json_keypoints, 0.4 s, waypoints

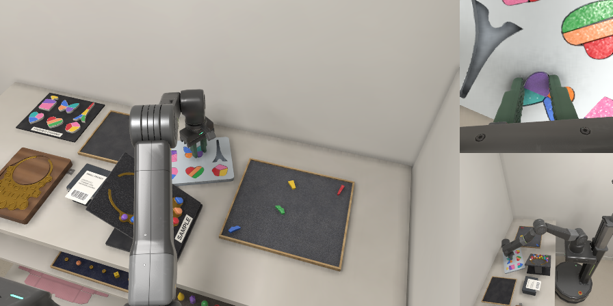R 739 162 27, 0 -1 -100, -85 53 0, 28. Base. Camera -178 -249 1084, 65 21 -73, 29 -96 -2
{"arm": {"points": [739.2, 163.0, 147.0, 759.9, 149.6, 27.1, 719.0, 174.9, 26.9]}, "base": [0.0, 0.0, 0.000]}

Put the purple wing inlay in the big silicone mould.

{"arm": {"points": [739.2, 163.7, 147.0, 766.2, 146.3, 27.1, 712.6, 179.5, 26.8]}, "base": [-0.1, 0.1, 0.000]}
